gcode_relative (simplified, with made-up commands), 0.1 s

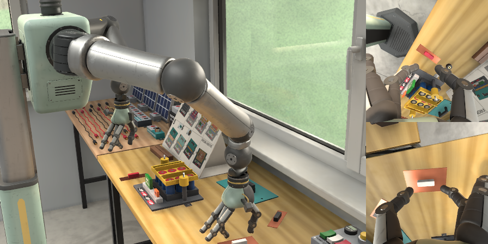R 451 -423 51, 0 0 -100, -100 10 0, 57, tips 0 -38 145, 23 100 131, 0 36 146, -23 101 131. L 300 213 146, 0 0 -100, 87 50 0, 33, tips 0 26 144, 23 -102 129, 0 -25 146, -23 -103 129. Base. Camera -126 -1477 754, 35 89 -29, 92 -38 -4

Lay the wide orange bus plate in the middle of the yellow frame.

T1 G91 G1 X0.5 Y-0.2 Z-2.5 A0.0 B0.0 C0.0 S56.9
T2 G91 G1 X0.0 Y0.0 Z0.0 A0.0 B0.0 C0.0 S33.1
